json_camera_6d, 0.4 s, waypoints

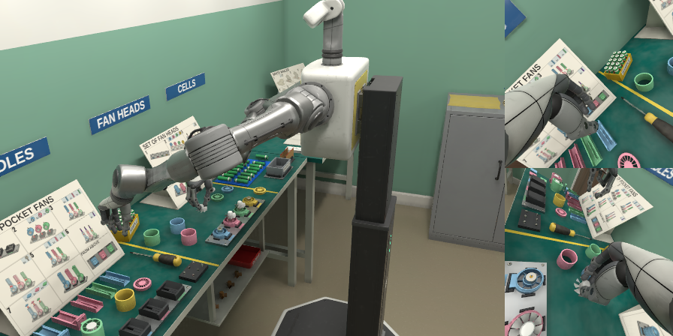R -188 132 1623, 3 92 40, -86 23 -46, 10, tips 16 37 134, 25 63 136, 7 64 135, -11 45 61. L -401 188 1343, 4 92 40, 79 22 -57, 22, tips 15 -32 134, 26 -69 135, 7 -70 135, -11 -44 71. Base. Camera 863, -4 -92 -40
{"right": {"position": [-0.188, 0.132, 1.623], "rotation": [0.511, 0.331, -0.793, -0.859, 0.226, -0.459], "gripper": 0.010, "thumb": [0.016, 0.037, 0.134], "index": [0.025, 0.063, 0.136], "middle": [0.007, 0.064, 0.135], "ring": [-0.011, 0.045, 0.061]}, "left": {"position": [-0.401, 0.188, 1.343], "rotation": [0.610, -0.338, 0.716, 0.791, 0.217, -0.572], "gripper": 0.022, "thumb": [0.015, -0.032, 0.134], "index": [0.026, -0.069, 0.135], "middle": [0.007, -0.070, 0.135], "ring": [-0.011, -0.044, 0.071]}, "base": [0.000, 0.000, 0.000]}

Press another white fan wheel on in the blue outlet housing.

{"right": {"position": [-0.122, 0.158, 1.564], "rotation": [0.539, 0.313, -0.782, -0.841, 0.242, -0.483], "gripper": 0.000, "thumb": [0.017, 0.046, 0.131], "index": [0.024, 0.059, 0.134], "middle": [0.007, 0.060, 0.133], "ring": [-0.011, 0.046, 0.060]}, "left": {"position": [-0.400, 0.188, 1.343], "rotation": [0.607, -0.336, 0.720, 0.794, 0.213, -0.570], "gripper": 0.023, "thumb": [0.015, -0.032, 0.134], "index": [0.026, -0.070, 0.135], "middle": [0.007, -0.069, 0.135], "ring": [-0.011, -0.044, 0.071]}, "base": [0.000, -0.001, 0.001]}
